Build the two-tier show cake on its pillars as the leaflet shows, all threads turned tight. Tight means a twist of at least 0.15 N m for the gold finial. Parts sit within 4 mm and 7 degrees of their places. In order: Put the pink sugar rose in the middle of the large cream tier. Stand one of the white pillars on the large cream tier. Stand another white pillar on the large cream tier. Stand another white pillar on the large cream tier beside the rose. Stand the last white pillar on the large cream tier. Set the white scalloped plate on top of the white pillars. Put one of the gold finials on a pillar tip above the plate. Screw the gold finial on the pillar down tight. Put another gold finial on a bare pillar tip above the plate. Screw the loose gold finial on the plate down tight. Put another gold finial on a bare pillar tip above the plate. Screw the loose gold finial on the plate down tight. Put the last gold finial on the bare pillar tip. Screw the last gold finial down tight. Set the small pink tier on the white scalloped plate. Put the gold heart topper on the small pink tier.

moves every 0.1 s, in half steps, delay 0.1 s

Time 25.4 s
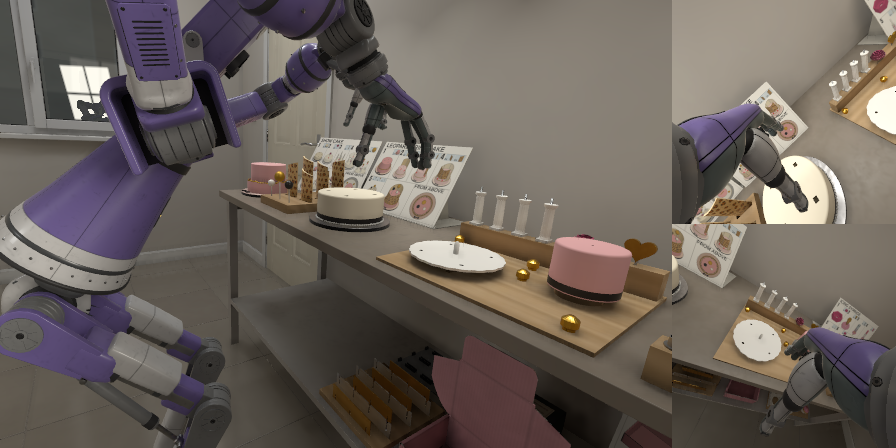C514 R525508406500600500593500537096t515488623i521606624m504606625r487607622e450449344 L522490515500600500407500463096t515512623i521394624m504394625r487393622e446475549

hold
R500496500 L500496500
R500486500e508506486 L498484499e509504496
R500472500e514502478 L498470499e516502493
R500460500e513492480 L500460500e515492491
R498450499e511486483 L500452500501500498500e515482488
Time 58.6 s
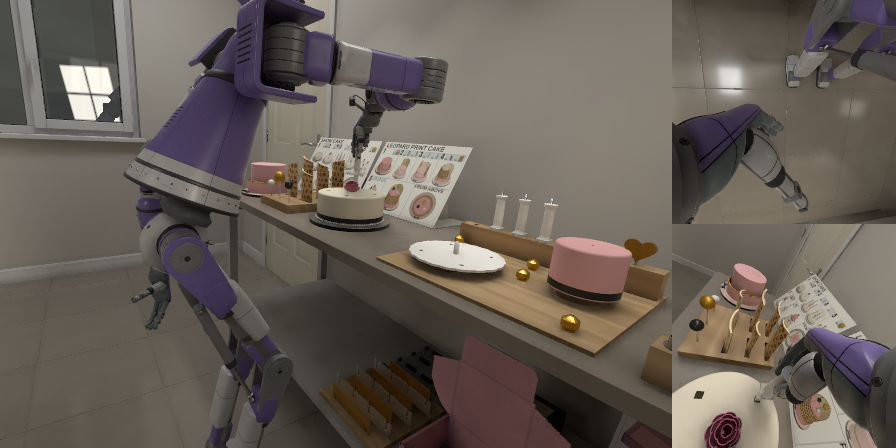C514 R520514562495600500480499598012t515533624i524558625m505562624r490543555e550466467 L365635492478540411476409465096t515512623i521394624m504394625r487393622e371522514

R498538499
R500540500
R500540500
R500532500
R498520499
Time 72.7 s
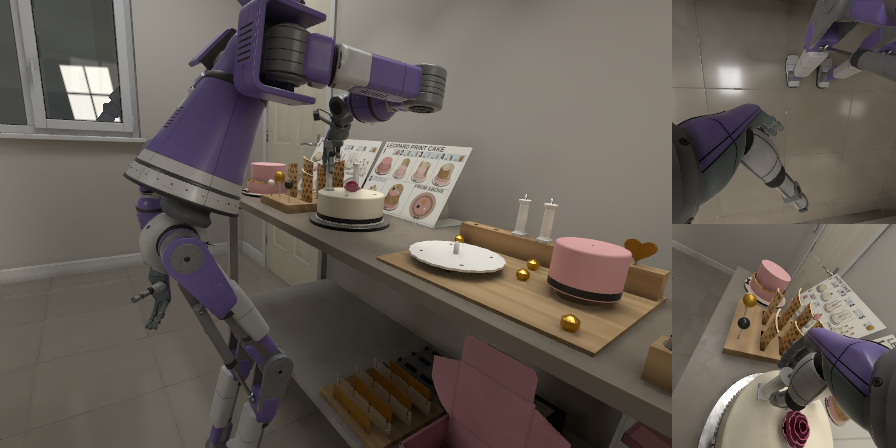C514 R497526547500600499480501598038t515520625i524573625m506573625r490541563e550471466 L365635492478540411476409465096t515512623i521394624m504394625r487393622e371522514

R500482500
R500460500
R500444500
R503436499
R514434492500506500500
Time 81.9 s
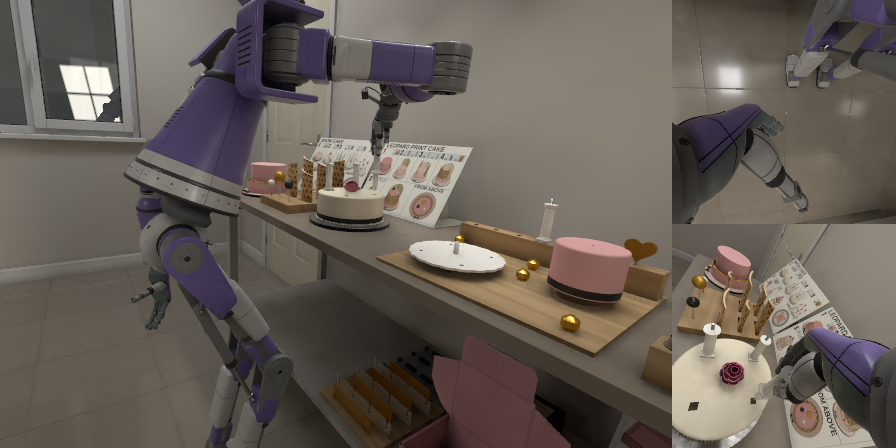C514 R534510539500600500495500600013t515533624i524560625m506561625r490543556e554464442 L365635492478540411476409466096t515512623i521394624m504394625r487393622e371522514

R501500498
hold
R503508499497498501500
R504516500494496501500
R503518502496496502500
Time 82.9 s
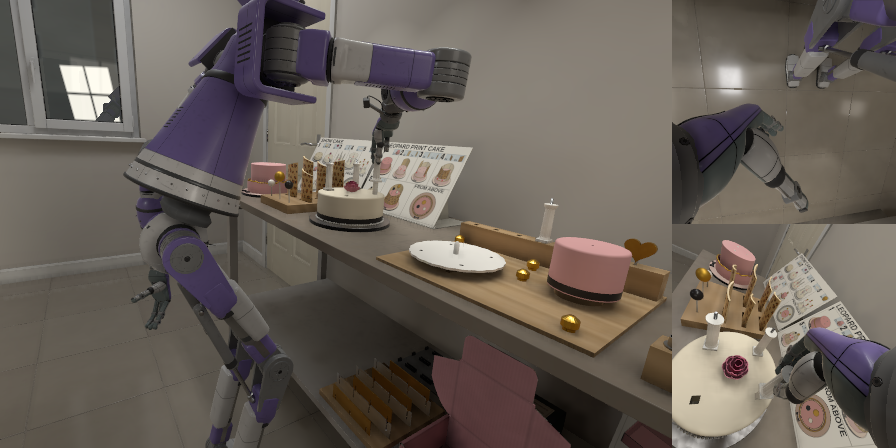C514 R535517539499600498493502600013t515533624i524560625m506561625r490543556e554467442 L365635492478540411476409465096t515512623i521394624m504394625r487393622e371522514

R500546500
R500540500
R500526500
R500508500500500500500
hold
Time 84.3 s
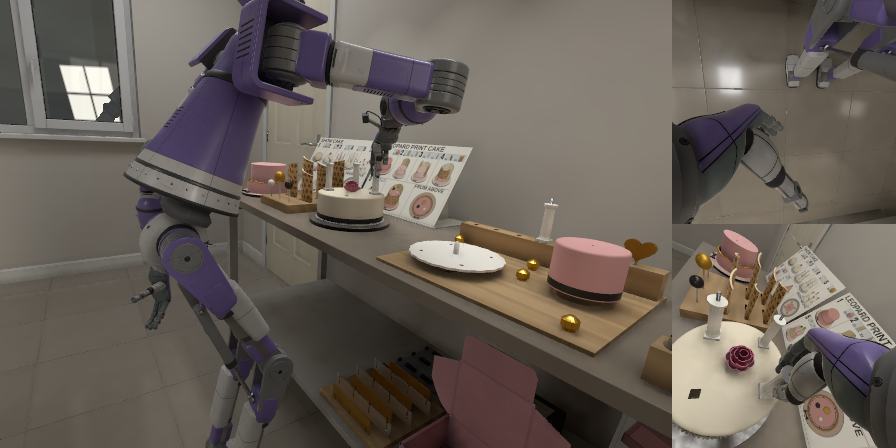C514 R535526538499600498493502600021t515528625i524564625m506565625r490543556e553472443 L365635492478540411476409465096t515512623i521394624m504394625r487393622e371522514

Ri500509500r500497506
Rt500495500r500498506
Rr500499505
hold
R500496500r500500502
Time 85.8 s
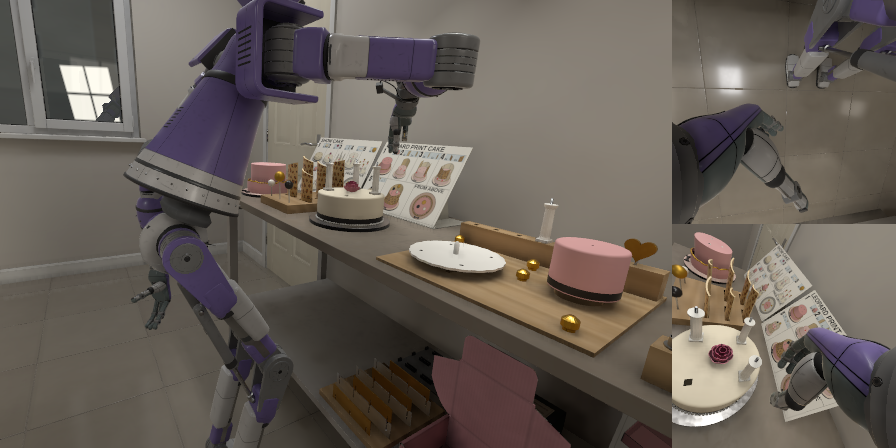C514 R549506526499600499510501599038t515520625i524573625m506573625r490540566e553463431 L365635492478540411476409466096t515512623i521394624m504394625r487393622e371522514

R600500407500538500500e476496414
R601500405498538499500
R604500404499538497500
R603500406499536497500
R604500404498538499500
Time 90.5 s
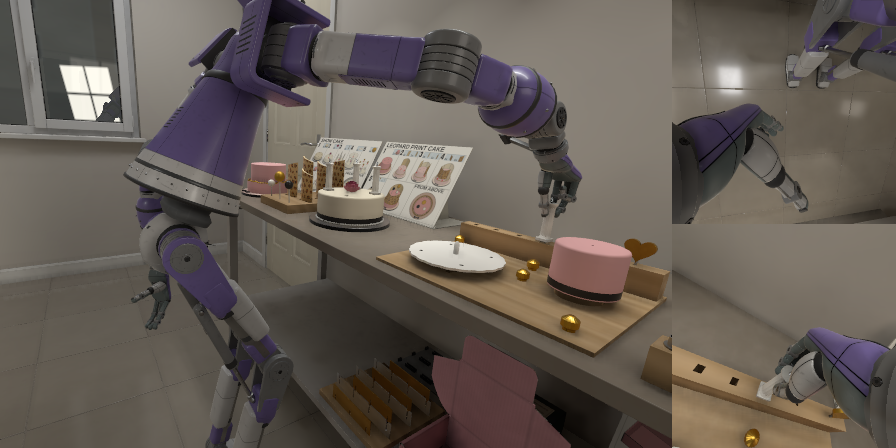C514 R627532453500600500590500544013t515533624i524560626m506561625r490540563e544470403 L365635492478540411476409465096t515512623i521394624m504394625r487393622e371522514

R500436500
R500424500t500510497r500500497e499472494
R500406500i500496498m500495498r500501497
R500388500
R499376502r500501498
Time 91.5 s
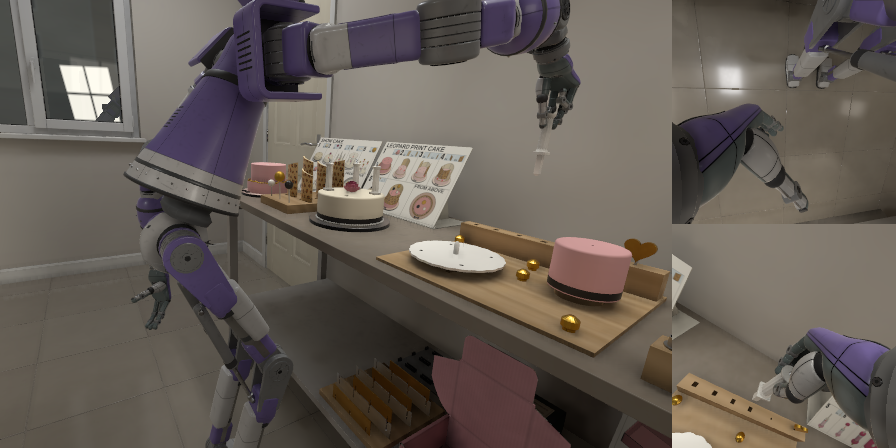C514 R616484460501600500583499556013t515533624i524560625m507562626r490542556e542457401 L365635492478540411476409465096t515512623i521394624m504394625r487393622e371522514

R382496573500454500500
R381502574502456501500
R378504575501454503500
R377502577501454503500
R381502574501454503500
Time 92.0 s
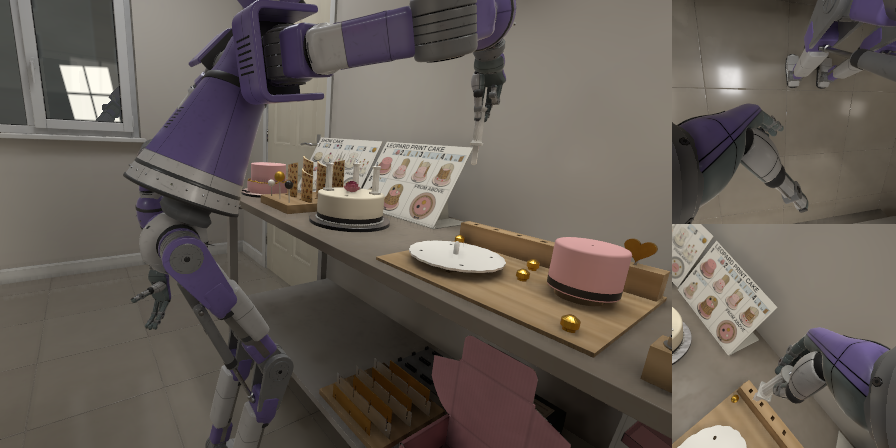C514 R585482479502600500553499585013t515533625i524560625m506561625r490543556e539457396 L365635492478540411476409465096t515512623i521394624m504394625r487393622e371522514

R382502577501452503500e516492524
R384502581501452503500e523490538
R383502585501452503500e529488551
R383504585501454503500e533492561
R383500578501454503500e532490569
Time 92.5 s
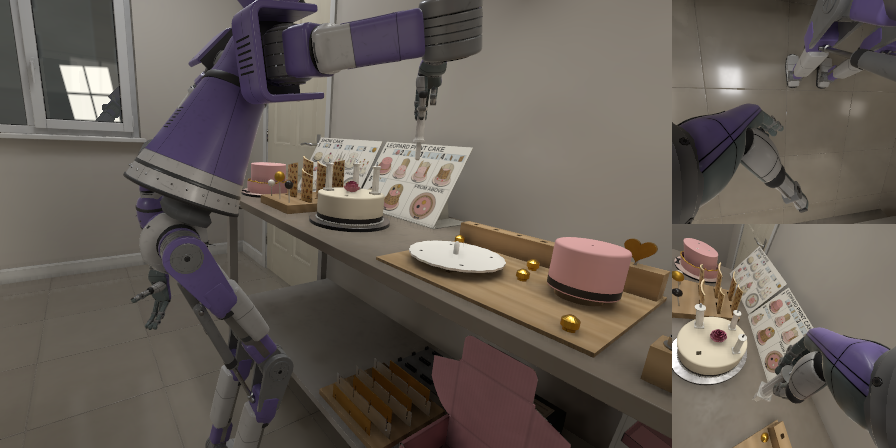C514 R551482502501600500509500600013t515533625i524560625m506561625r490543556e546454407 L365635492478540411476409465096t515512623i521394624m504394625r487393622e371522514

R379500573501454503500e531490576
R380504569502456501500e527488582
R376514567502456501500e524492590
R391532555502462501500
R415556542501472503500
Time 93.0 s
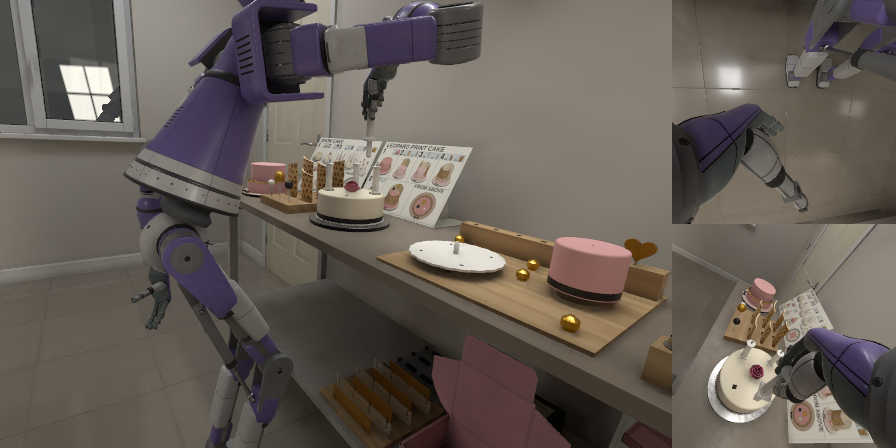C514 R522484519501600500472500596013t515533625i524560625m506561625r490543556e552452424 L365635492478540411476409465096t515512623i521394624m504394625r487393622e371522514

R445580527501482503500
R474592512
R491590504500498500500e503542502
R497572501500498500500e501532498
R500544500e499520497
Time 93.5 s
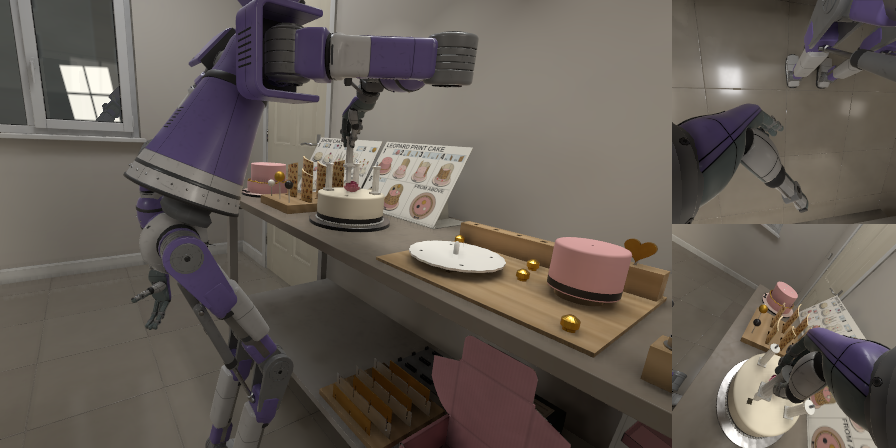C514 R512506523500600500461500592013t515533625i524560625m506561625r490543556e554461435 L365635492478540411476409466096t515512623i521394624m504394625r487393622e371522514

hold
R500504500
hold
hold
R500508500500496500500
R500516500502492501500
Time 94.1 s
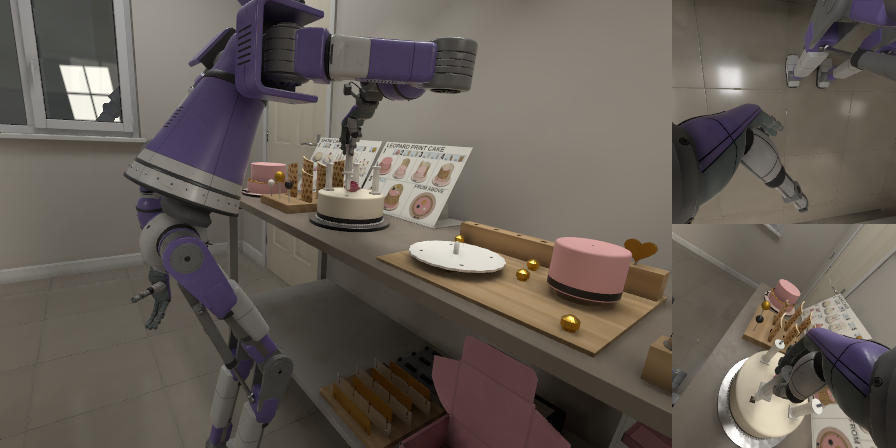C514 R512510524500600500460500592013t515533625i524560625m506561625r490543556e554464435 L365635492478540411476409465096t515512623i521394624m504394625r487393622e371522514

R500518500501492503500
R503518499
R500520500
R500524500t500511497i499494498m500494498
R500534500
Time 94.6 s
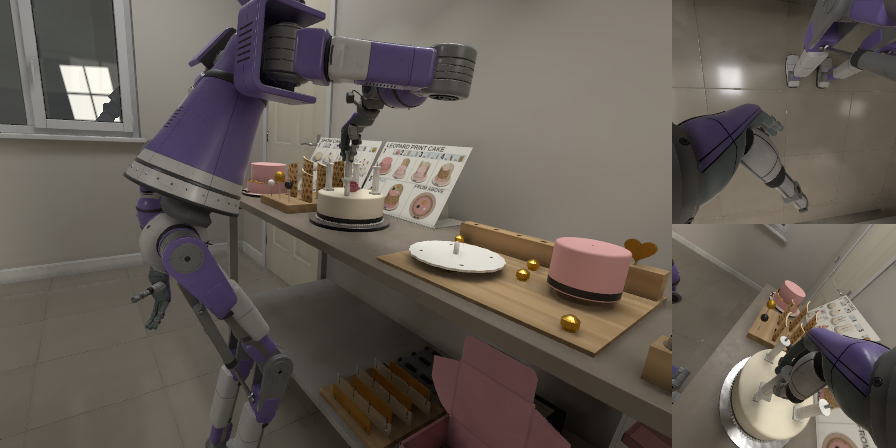C514 R512515524499600500457499590013t515533625i524560625m506561625r490543556e554468434 L365635492478540411476409465096t515512623i521394624m504394625r487393622e371522514

R500546500
R500548500
R500538500
R500522500
R500510500
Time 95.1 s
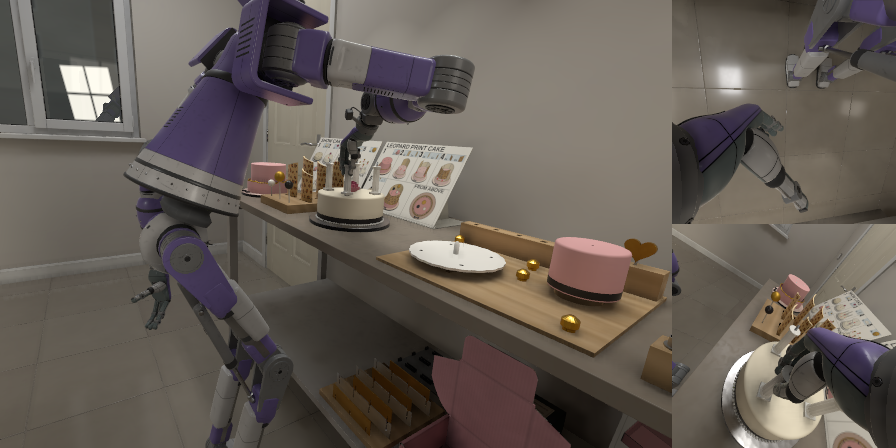C514 R512526524499600500457499590013t515533625i524560625m506561626r490543556e553473434 L365635492478540411476409465096t515512623i521394624m504394625r487393622e371522514

hold
hold
Rt500506498i499497499m500497499
Rt500501500i500500501m500499500
Rt500499500i500501500m500501500
Rt500499500i500502500m500502500
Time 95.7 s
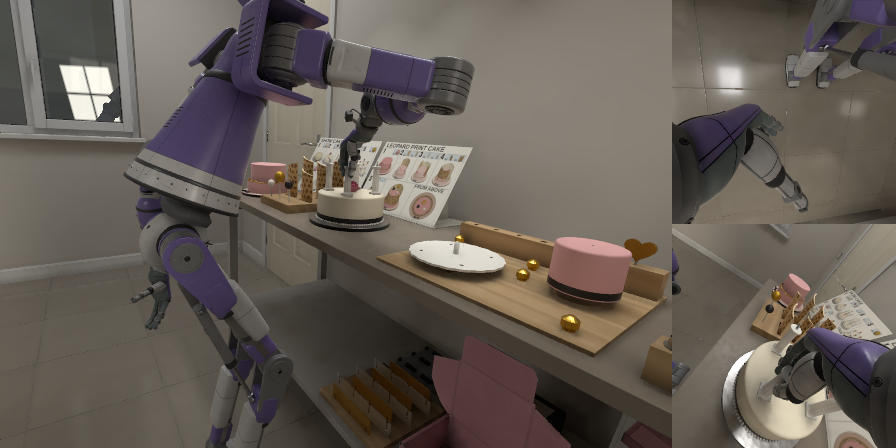C514 R512526523499600500457499590015t515531625i524560626m506562626r490543556e553473434 L365635492478540411476409465096t515512623i521394624m504394625r487393622e371522514

Rt500498500i500503500m500503500
Rt500498500i500503500m500503500
Rt500492500i500508500m500508500r500499504
Rt500490500i500510500m500509500r500498506
Rr500497507
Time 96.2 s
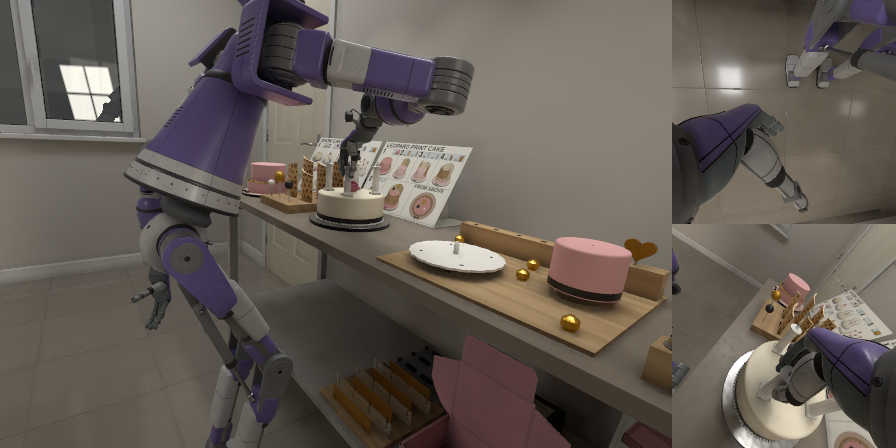C514 R512526524499600500457499590027t515526625i524567626m506568626r490542558e553473434 L365635492478540411476409465096t515512623i521394624m504394625r487393622e371522514

Rt500496500r500499505
Rr500500504
hold
Rr500500502
hold
R500488500
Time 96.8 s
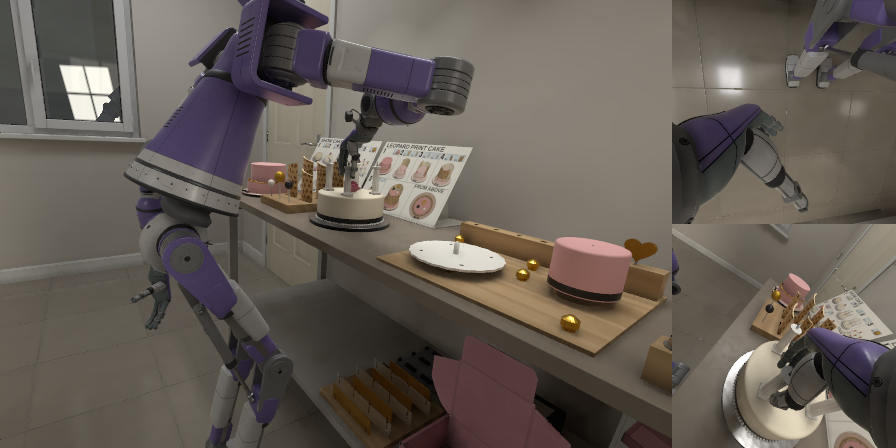C514 R512526524499600500457499590038t515520625i524573626m506573626r490540566e553473434 L365635492478540411476409465096t515512623i521394624m504394625r487393622e371522514

R500470500
R500452500e503468502
R500442500
R507436497498502499500
R517434492500506500500
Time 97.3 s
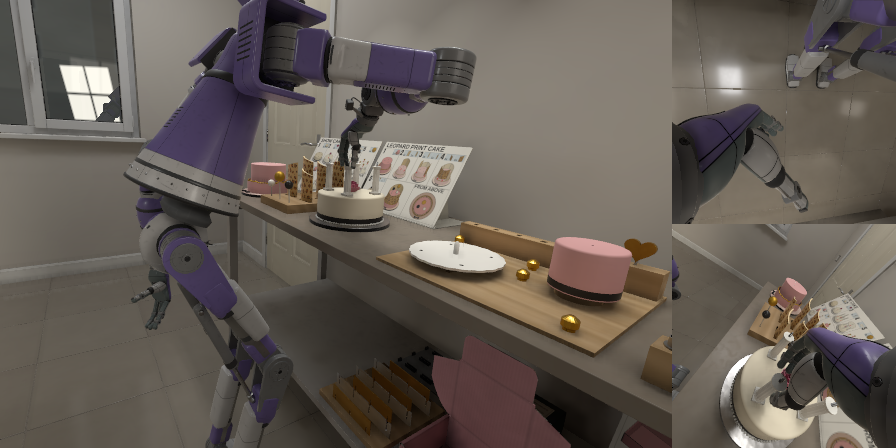C514 R512517524499600500457499590038t515520625i524573626m506573626r490540566e554468434 L365635492478540411476409465096t515512623i521394624m504394625r487393622e371522514

R545448476500514500500
R586474452500526500500
R611496435500536500500
R614502422500540500500e466494396
R609500412498540499500e457490391
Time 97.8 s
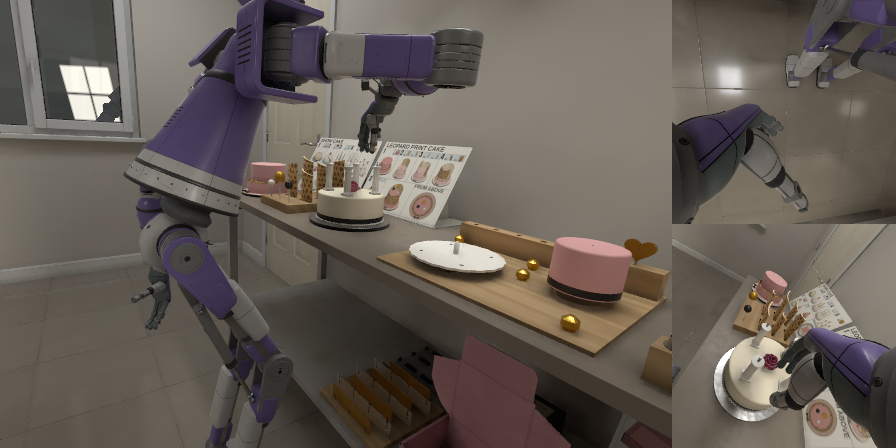C514 R531507512499600501477499597038t515520625i524573626m506573626r490540566e549463413 L365635492478540411476409465096t515512623i521394624m504394625r487393622e371522514

R599500401498540499500
R589502391498540499500
R579500384500540500500
R568500382500540500500
R561500375498544499500
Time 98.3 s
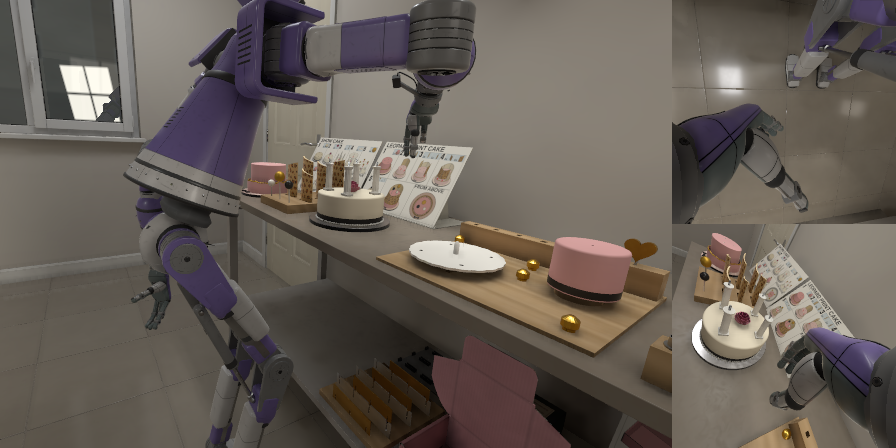C514 R553507488499600501510499599038t515520625i524573626m506573626r490540566e536462391 L365635492478540411476409465096t515512623i521394624m504394625r487393622e371522514

R556500372498546499500
R556500372498548499500
R554510378498548499500e427496455
R544530398498542499500e444500470
R532554430498530499500e466500483
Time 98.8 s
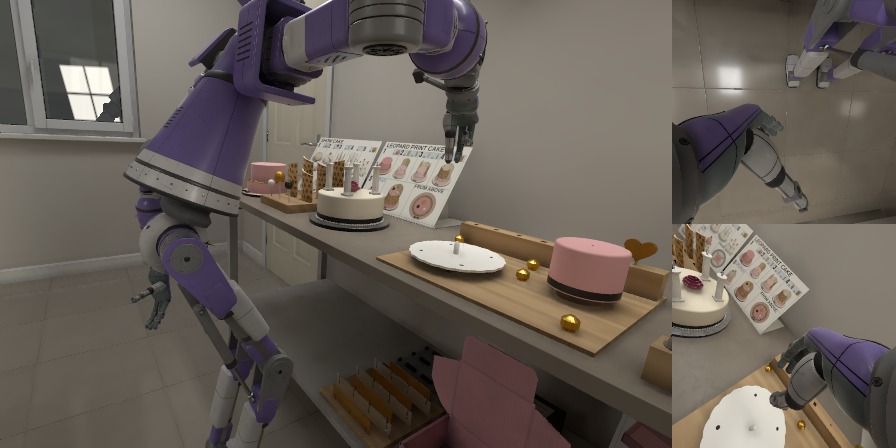C514 R569507454500600501551499586038t515520625i524573626m506573626r490540566e513460373 L365635492478540411476409465096t515512623i521394624m504394625r487393622e371522514

R516578463498516499500e489500495
R507592485e507504504
R504594498
R500598500500500500500
R499596502
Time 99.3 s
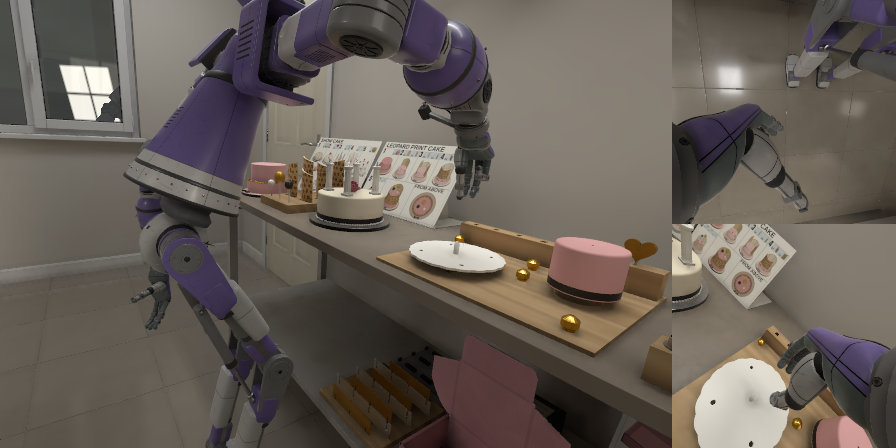C514 R573528444500600500563500578038t515520625i524573626m506573626r490540566e510461371 L365635492478540411476409466096t515512623i521394624m504394625r487393622e371522514

R499584502
R500564500
R500540500
hold
hold
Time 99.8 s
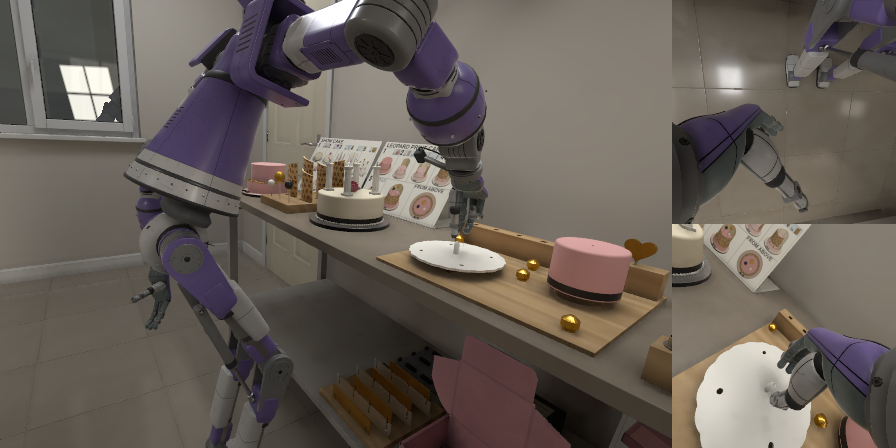C514 R573547444500600500563500578038t515520625i524573626m506573626r490540566e517463375 L365635492478540411476409465096t515512623i521394624m504394625r487393622e371522514

hold
hold
R500514500t500505500i499496500m500496500
R500528500t500511500i499490500m500491500
R499534502t500505500i500495500m500496500
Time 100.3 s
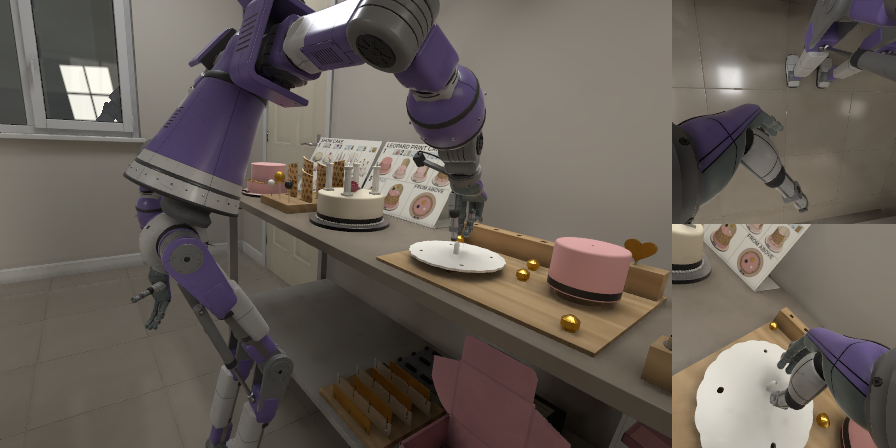C514 R573550444500600500563500578030t515524625i524569626m506569626r490540566e518463376 L365635492478540411476409465096t515512623i521394624m504394625r487393622e371522514

R499530502t501508498i500496499m500496499r500500499
R498526499t500503499i500496499m500497499r501500500
R498520499t500504500i500495500m500495500r500500501
R500512500m500495500r500500501
Rt500499500i500501500m501500500
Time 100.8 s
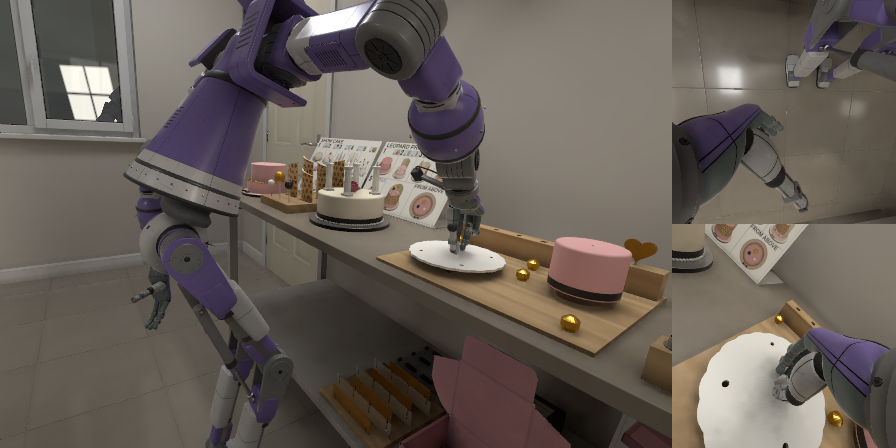C514 R573556444500600500563500578016t515531624i524562625m506563625r490540566e521465378 L365635492478540411476409465096t515512623i521394624m504394625r487393622e371522514

Rt500505499i500497499m500497499r500500499
Rt500502500i500499500m500499500
Rt500503500i499498500m499498500
Rt500504500i498495499m499495498
Rt500505500
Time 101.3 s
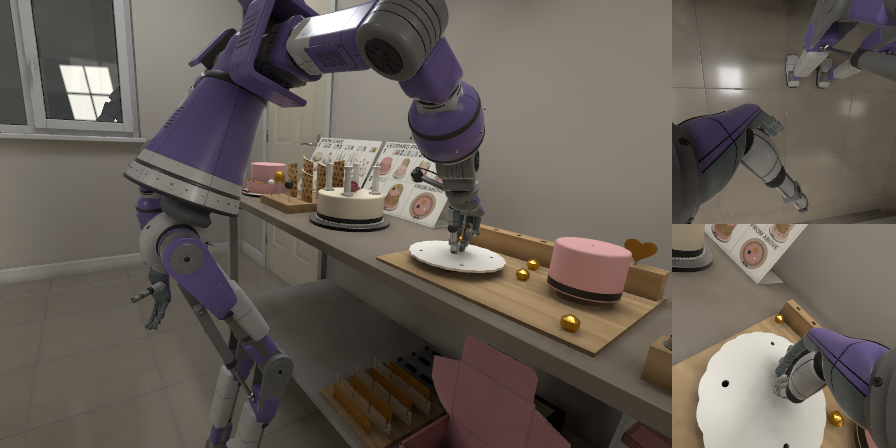C514 R573556444500600500563500578011t515534624i523560625m506561625r490540566e521465378 L365635492478540411476409465096t515512623i521394624m504394625r487393622e371522514

Rt500506499i499495498m499495498
Rt500507499i499495499m499496498
Rt500509498m499496498
Rm500496498
Rt500509497i499496498m500496498
hold
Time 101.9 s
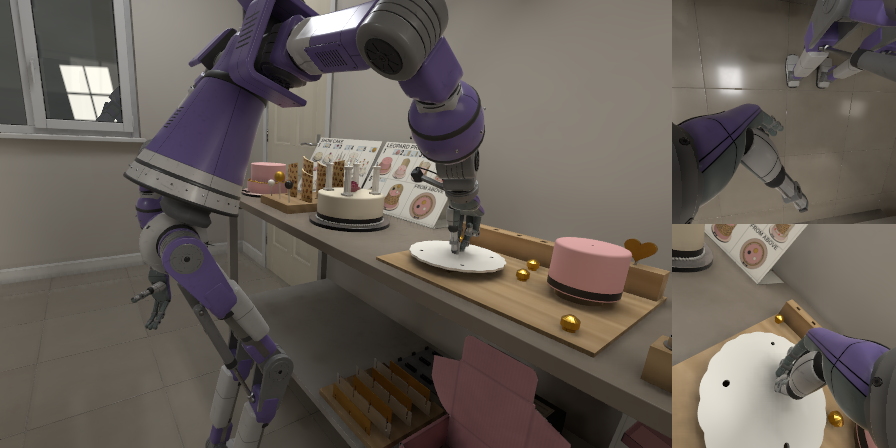C514 R573556444500600500563500578003t515538625i521557625m504555622r490540565e521465378 L365635492478540411476409465096t515512623i521394624m504394625r487393622e371522514

Rm500496498
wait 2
R500490500
R500476500
R500460500
R500444500
R500422500
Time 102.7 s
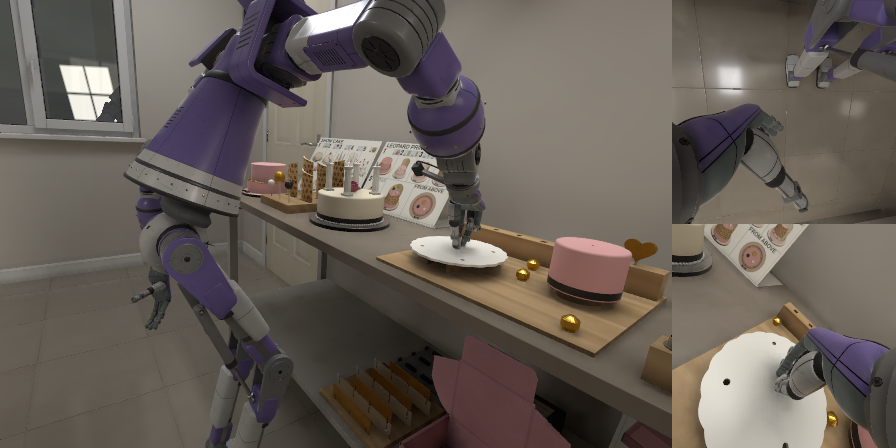C514 R573552444500600500563500578003t515538624i521557625m504555622r490540565e519463376 L365635492478540411476409465096t515512623i521394624m504394625r487393622e371522514

R499406502e464492478
R499398502
R501396503
R500398500
R501400503
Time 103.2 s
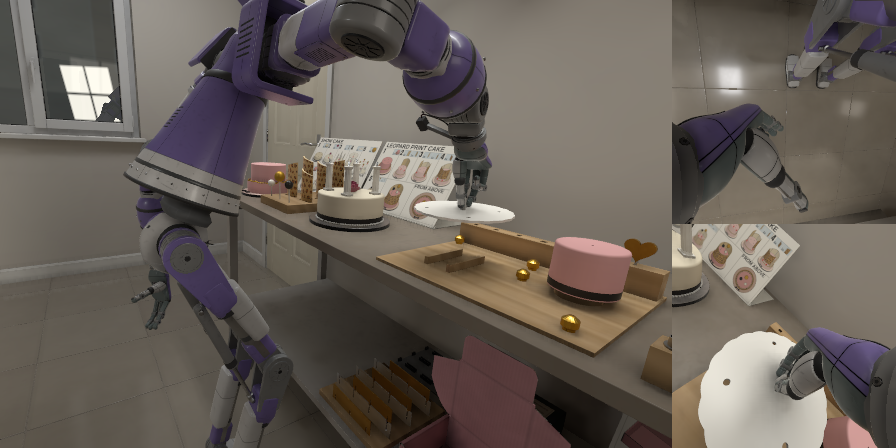C514 R573525444501600500563500578003t515538624i521557625m504555622r490540565e509460371 L365635492478540411476409465096t515512623i521394624m504394625r487393622e371522514

R500406519
R498418541
R499444570500502500500
R497474592
R494494600499502502500
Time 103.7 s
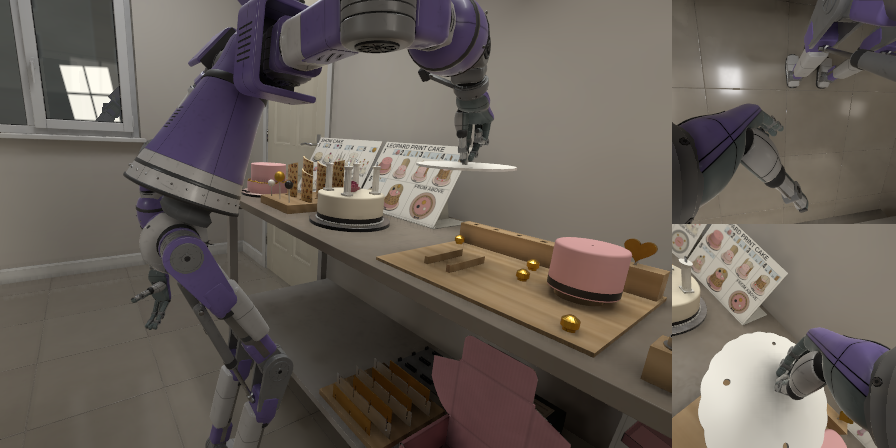C514 R573505453501600500563499578003t515538624i521557625m504555622r490540565e514460373 L365635492478540411476409465096t515512623i521394624m504394625r487393622e371522514

R492498601500502500500
R486500602
R483500600501502498500
R478500600500502500500e564502568
R472498598e560500577
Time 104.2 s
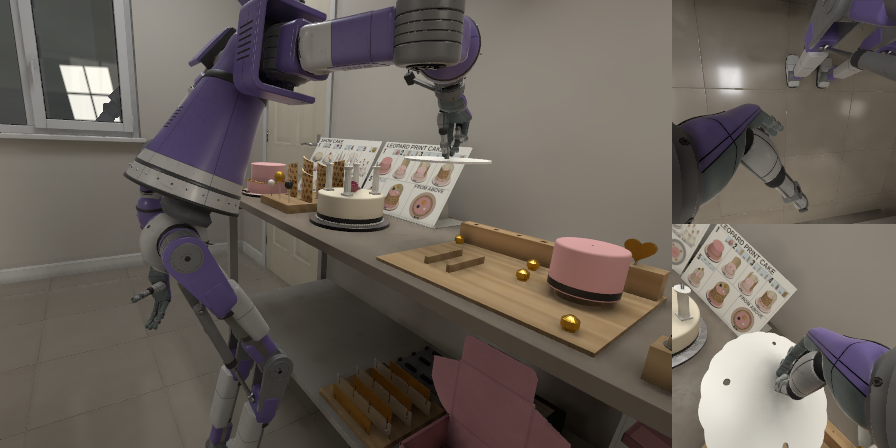C514 R569505482500600500565500576003t515538624i521557625m504555622r490540565e537462393 L365635492478540411476409465096t515512623i521394624m504394625r487393622e371522514

R467496595500502500500e555498579
R461500593
R455500592
R450498592503502499500
R445500588
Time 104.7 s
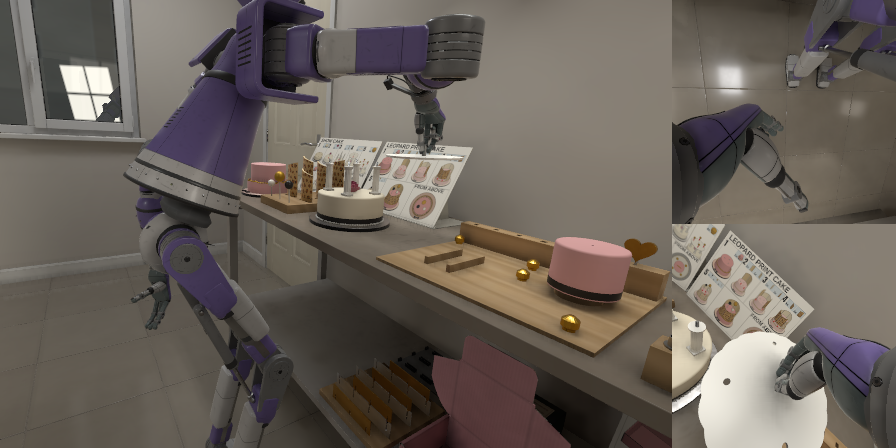C514 R561504505500600500565500576003t515538624i521557625m504555622r490540565e548462411 L365635492478540411476409465096t515512623i521394624m504394625r487393622e371522514

R441500584500502500500e525494600
R439498580e519492599
R439498575e511494596
R452504555
R469508535
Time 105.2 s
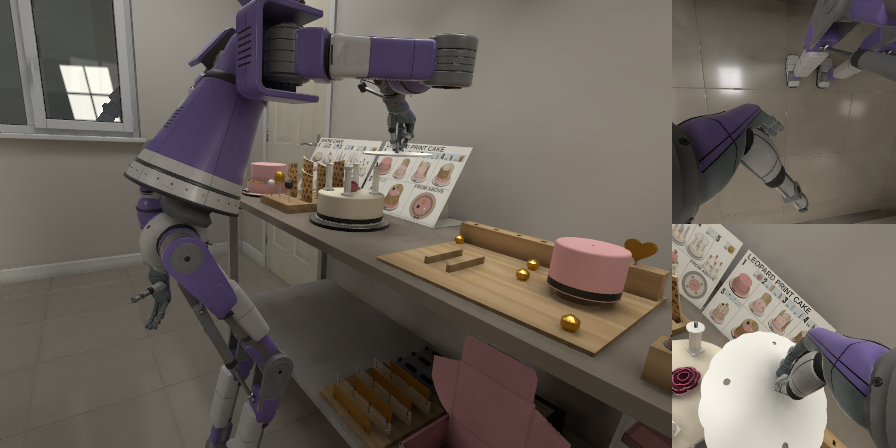C514 R545505527500600500567500575003t515538624i521557625m504555622r490540565e554462437 L365635492478540411476409465096t515512623i521394624m504394625r487393622e371522514

R486506515500502500500
hold
hold
hold
hold
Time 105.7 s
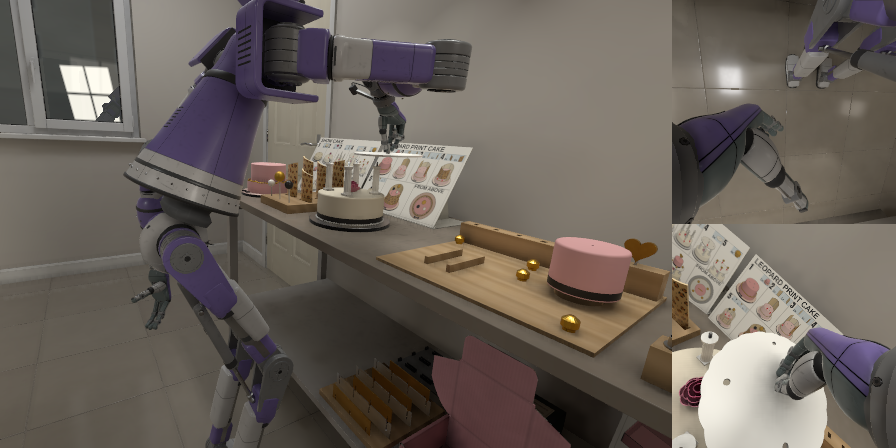C514 R541506532500600500567500574003t515538624i521557625m504555622r490540565e554462443 L365635492478540411476409465096t515512623i521394624m504394625r487393622e371522514

R484502507
R465504514501498503500
R450504521
R442504525
R439504526499498502500
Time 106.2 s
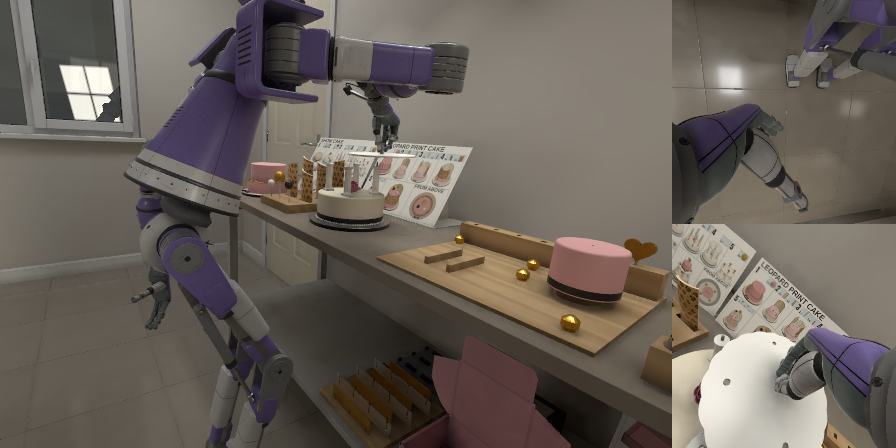C514 R533506535499600500567500575003t515538624i521557625m504555622r490540565e554463451 L365635492478540411476409465096t515512623i521394624m504394625r487393622e371522514

R438504525e492496554
R439504523501498503500e488496554
R441506522501498503500e486500553
R458510519
R475516510
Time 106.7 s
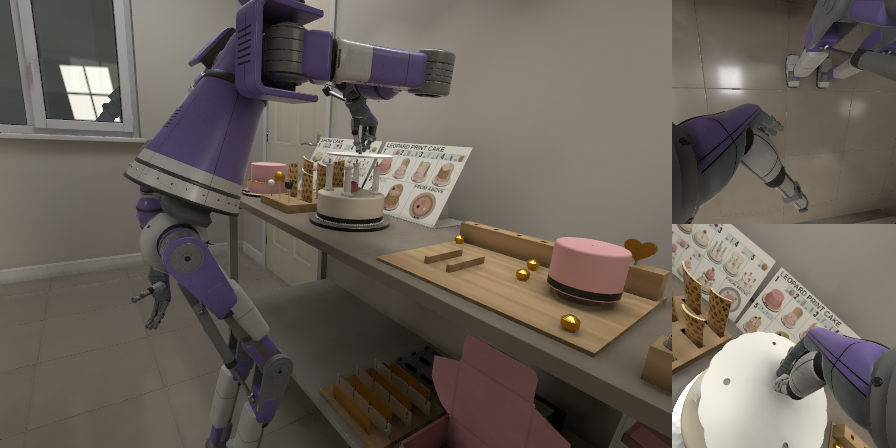C514 R519508541497600500566502576003t515538624i521557625m504555622r490540565e551463462 L365635492478540411476409465096t515512623i521394624m504394625r487393622e371522514

R491514504
R497514501
R500514500
R500514500
R500516500
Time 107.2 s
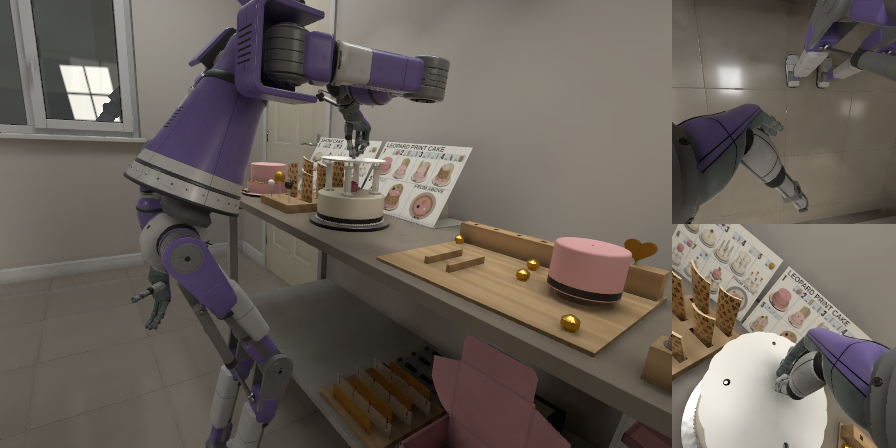C514 R515512542497600500565502576003t515538624i521557625m504555622r490540565e550466466 L365635492478540411476409466096t515512623i521394624m504394625r487393622e371522514

R500516500
R500510500
hold
hold
R500500500t500506498i500497499
Rt500502499i500499499m500499499
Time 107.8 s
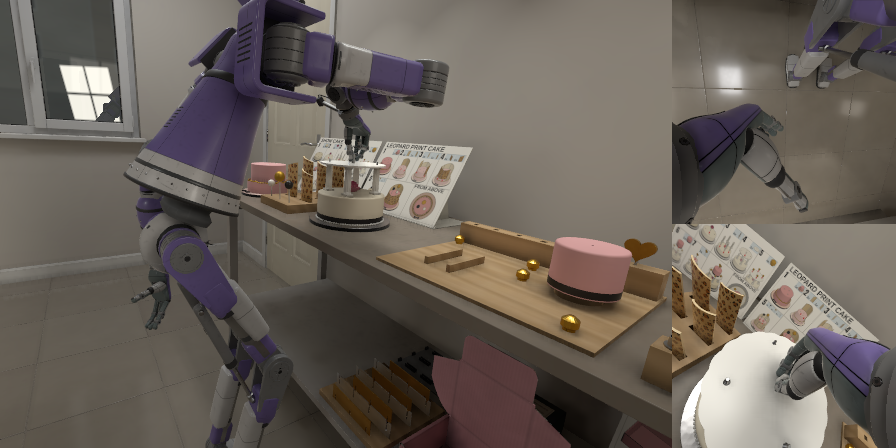C514 R515515542497600500565502576005t515537624i521558624m504555622r490540565e550468466 L365635492478540411476409465096t515512623i521394624m504394625r487393622e371522514

Rt500499500i500501500m500501500
Rt500499500i500501500m500502500
Rt500498500i500502500m500502500
Rt500498500i500503500m500503500
Rt500493500i500506500m500507501
Rt500489500i501510501m501512502
Ri501507501
Ri502504501m502505502r500500501
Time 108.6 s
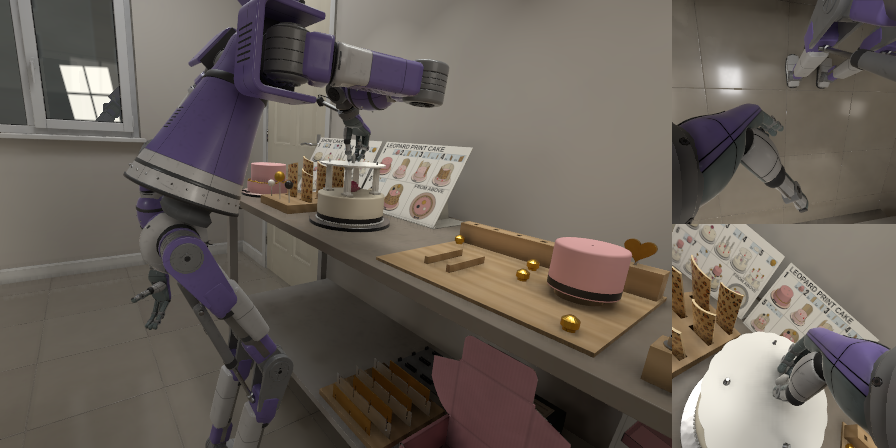C514 R515515542497600500565502576027t514526624i522568625m505568624r490540565e550468466 L365635492478540411476409465096t515512623i521394624m504394625r487393622e371522514

hold
hold
R500498500t501500500
R500480500
R500460500
R502440497500502500500e502460501
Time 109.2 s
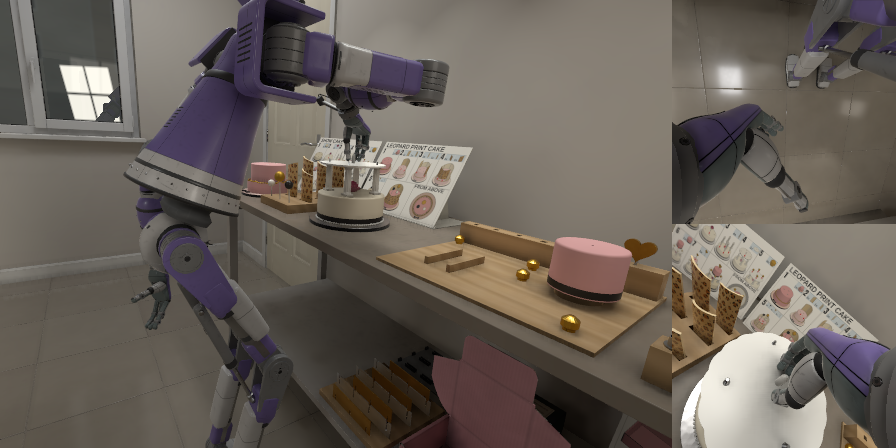C514 R515514542497600500565502576030t515524624i524569626m506569625r490540566e550467466 L365635492478540411476409466096t515512623i521394624m504394625r487393622e371522514

R510434492500508500500
R538454472498530499500m500501500
R570480452498552499500
R585496439500564500500e512492454
R587500436500566500500e509470451
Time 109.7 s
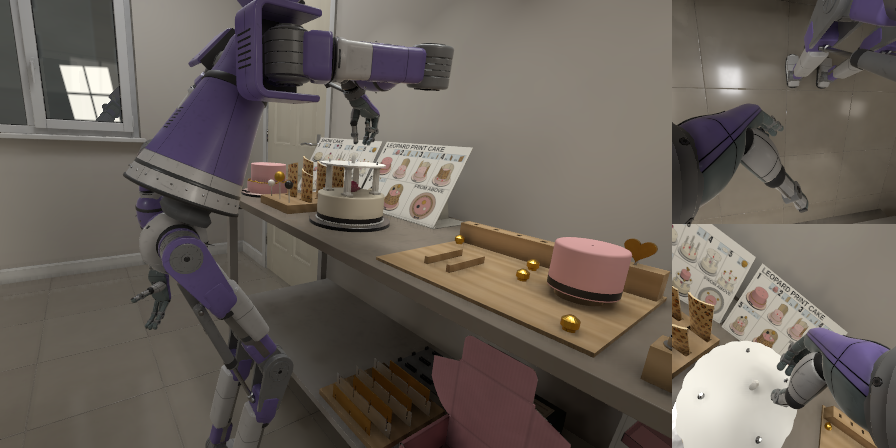C514 R523501537498600500580502560030t515524624i524569626m506569625r490540566e552460462 L365635492478540411476409466096t515512623i521394624m504394625r487393622e371522514

R587502436498566499500e503446453
R587500436497568498500e500436455
R589500435498568499500e495438459
R588502434498566499500e493450465
R588500434498568499500e493458470
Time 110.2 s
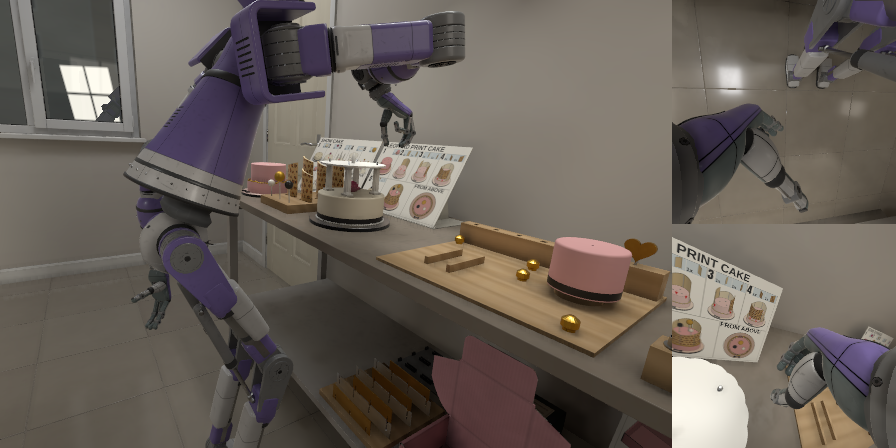C514 R549501518498600502600502497030t515524624i524569626m506570625r490540566e552445447 L365635492478540411476409465096t515512623i521394624m504394625r487393622e371522514

R588498434498568499500e493466477
R588498437498568499500e491470480
R589502435497568498500e496486488
R589500435497568498500
R583504438498564499500
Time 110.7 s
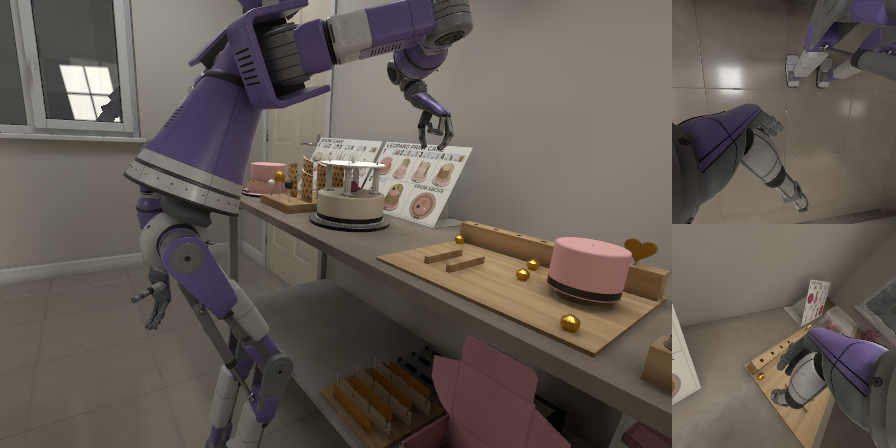C514 R571501502499600501582501443030t515524624i524569626m506570625r490540566e551439442 L365635492478540411476409465096t515512623i521394624m504394625r487393622e371522514

R578520442498560499500
R569542449498554499500
R546568467498536499500
R524588484498518499500
R507596497
